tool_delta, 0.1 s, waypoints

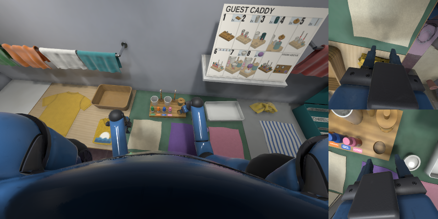R 165 767 405, -12 95 29, 93 0 37, 63. L -263 774 252, 1 100 0, -7 0 -100, 41. Base. Camera 901, 0 88 47, 100 0 0

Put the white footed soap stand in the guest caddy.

R474544501499499501510 L500500500500500499500 B500500500
